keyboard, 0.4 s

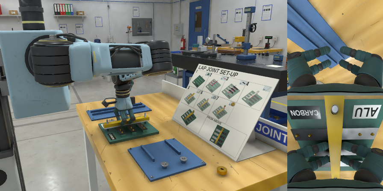R -92 398 916, 2 100 1, -40 0 92, 24, tips 19 -20 108, 19 20 108, -19 20 108, -19 -20 107. L -111 338 1238, 0 100 0, 31 0 95, 19, tips 19 18 109, 19 -17 109, -19 -17 109, -19 17 109. Base. Camera 425, -1 28 96, 100 2 0

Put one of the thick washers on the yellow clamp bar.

R> d3 r23 s6 z2 thumb 0 -1 1 index 0 1 1 middle 0 1 1 ring 0 -1 1
